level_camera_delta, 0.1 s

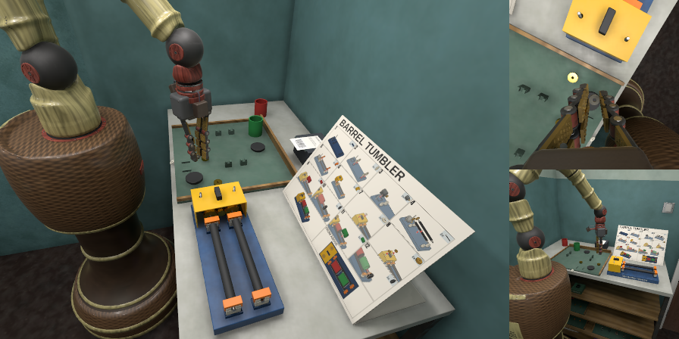R -142 446 631, 2 100 -3, -71 -1 -70, 17. Base. Camera 604, 3 62 78, 100 -4 0

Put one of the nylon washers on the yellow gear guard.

R511490446500497499496 B500500500
